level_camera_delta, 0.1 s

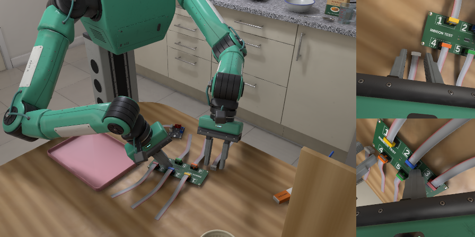R -41 633 719, 48 86 15, -81 50 -28, 0. L 88 632 720, -15 91 -38, -92 1 39, 32. Camera 1502, -1 56 83, 100 2 0

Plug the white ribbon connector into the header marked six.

R500514501501500502501 L501502500500500500500
